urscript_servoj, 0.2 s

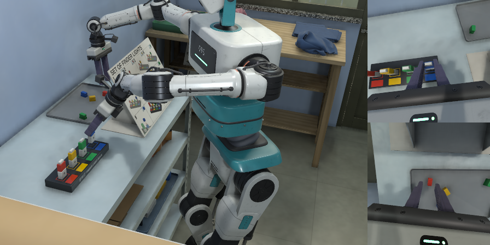R joints 87 84 -105 67 -80 81 -154, 343 -629 80, -11 10 -99, 70 71 0, 37. L joints 91 -7 -112 84 -121 51 -109, 488 -182 99, 44 -35 -83, -61 -79 1, 29. Torso joints 383. Base. Camera 709 1245 962, -33 -80 -50, -93 35 4
servoj([1.5215, 1.4670, -1.8339, 1.1750, -1.3909, 1.4114, -2.6873]) # right
rq_move(182) # right
servoj([1.5920, -0.1220, -1.9605, 1.4676, -2.1078, 0.8857, -1.9094]) # left
rq_move(198) # left
set_torso([0.383])
set_base([0.000, 0.000, 0.0000])

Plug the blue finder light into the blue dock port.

servoj([1.4864, 1.4504, -1.8462, 1.1558, -1.3706, 1.3677, -2.6946]) # right
rq_move(220) # left
set_base([0.000, 0.000, -0.0001])
